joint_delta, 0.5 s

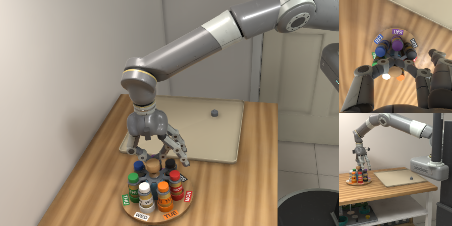R joints -34 64 -33 58 9 78 160, 740 224 137, -1 -2 -100, -100 -4 1, 0, tips 0 -14 171, 30 94 176, 0 8 172, -30 95 176. Torso joints 882. Camera 649 1055 864, 3 -82 -57, -100 2 -8

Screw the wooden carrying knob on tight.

R495502502492501503504500t500514496i500502499m500480492r500501500
